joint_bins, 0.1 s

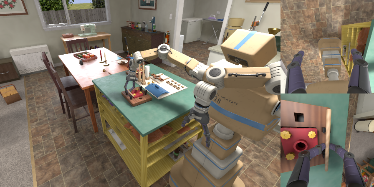R joints -34 115 8 63 -49 39 92, 391 -661 93, 31 9 -95, 95 -3 30, 6, tips 0 -11 146, 0 11 146. L joints 139 -11 -126 74 -58 56 -94, 408 42 216, 0 0 -100, 0 -100 0, 126, tips 0 75 146, 0 -74 147. Torso joints 438. Base. Camera 892 342 768, -44 -72 -53, -85 53 -2

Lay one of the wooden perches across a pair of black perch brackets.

127 127 128 128 129 127 128 0 128 128 128 128 128 128 128 128 128 128 128 128 128 255 128 128 128 128 128 128 128 128 128 128
